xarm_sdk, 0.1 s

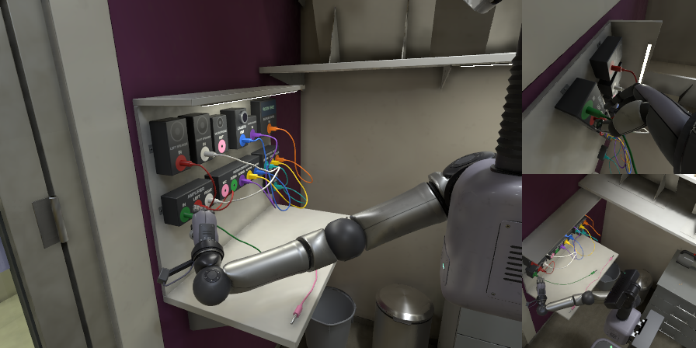R 640 4 219, 73 -64 -25, 2 -34 94, 13, tips 12 21 105, 13 58 105, 6 36 62, -8 34 55. Base. Camera 192 539 534, 43 -85 -30, -90 -44 -4
arm.set_servo_cartesian([640.5, 3.9, 218.9, 104.7, -13.5, 45.2])
arm.set_gripper_position(136)
arm.move_thumb(12.3, 21.5, 104.6)
arm.move_index(12.7, 57.9, 105.2)
arm.move_middle(5.6, 36.0, 61.6)
arm.move_ring(-8.2, 33.8, 55.4)
base.move(0.0, 0.0, 0.0)

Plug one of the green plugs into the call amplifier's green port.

arm.set_servo_cartesian([613.5, 17.9, 220.7, 102.4, -14.6, 52.1])
arm.set_gripper_position(147)
arm.move_thumb(12.4, 19.0, 104.6)
arm.move_index(12.6, 59.7, 105.2)
arm.move_middle(5.6, 36.1, 62.0)
arm.move_ring(-8.2, 34.0, 55.0)
base.move(0.1, 0.0, 0.0)
